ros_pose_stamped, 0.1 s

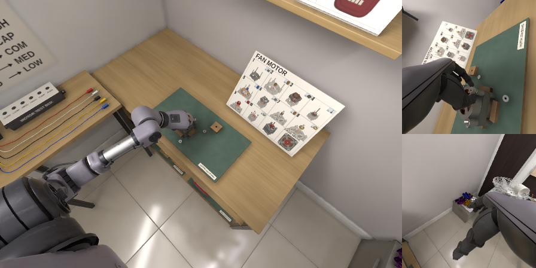R 402 -362 246, 31 13 -94, 38 -92 0, 96, tips 15 -12 123, 26 105 124, 5 106 125, -16 106 122, -40 102 103. L 449 376 104, 33 17 -93, -73 68 -13, 9, tips 15 -30 123, 22 -62 125, 5 -45 63, -12 -43 56, -28 -40 50. Base. Head 43 63. Camera 206 43 833, 33 31 -89, 68 -73 0
right_pose: {position: {x: 0.4021, y: -0.3618, z: 0.2463}, orientation: {x: -0.966, y: -0.193, z: -0.168, w: 0.036}}
right_gripper: {position: 0.0960}
right_thumb: {thumb_x: 0.0150, thumb_y: -0.0120, thumb_z: 0.1231}
right_index: {index_x: 0.0259, index_y: 0.1054, index_z: 0.1244}
right_middle: {middle_x: 0.0050, middle_y: 0.1062, middle_z: 0.1253}
right_ring: {ring_x: -0.0161, ring_y: 0.1062, ring_z: 0.1217}
right_little: {little_x: -0.0397, little_y: 0.1020, little_z: 0.1032}
left_pose: {position: {x: 0.4488, y: 0.3760, z: 0.1036}, orientation: {x: -0.402, y: 0.896, z: 0.012, w: 0.187}}
left_gripper: {position: 0.0086}
left_thumb: {thumb_x: 0.0146, thumb_y: -0.0301, thumb_z: 0.1234}
left_index: {index_x: 0.0218, index_y: -0.0621, index_z: 0.1250}
left_middle: {middle_x: 0.0050, middle_y: -0.0453, middle_z: 0.0627}
left_ring: {ring_x: -0.0118, ring_y: -0.0427, ring_z: 0.0557}
left_little: {little_x: -0.0277, little_y: -0.0399, little_z: 0.0505}
base: {forward: 0.0000, left: 0.0000, turn_left: 0.000}
head: {pan: 0.754, tilt: 1.101}

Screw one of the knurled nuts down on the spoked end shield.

right_pose: {position: {x: 0.4026, y: -0.3621, z: 0.2465}, orientation: {x: -0.966, y: -0.193, z: -0.168, w: 0.035}}
left_pose: {position: {x: 0.4495, y: 0.3757, z: 0.1046}, orientation: {x: -0.569, y: 0.800, z: 0.050, w: 0.185}}
left_gripper: {position: 0.0075}
left_thumb: {thumb_x: 0.0153, thumb_y: -0.0305, thumb_z: 0.1234}
left_index: {index_x: 0.0216, index_y: -0.0615, index_z: 0.1251}
left_middle: {middle_x: 0.0050, middle_y: -0.0454, middle_z: 0.0627}
left_ring: {ring_x: -0.0116, ring_y: -0.0425, ring_z: 0.0559}
left_little: {little_x: -0.0274, little_y: -0.0397, little_z: 0.0508}
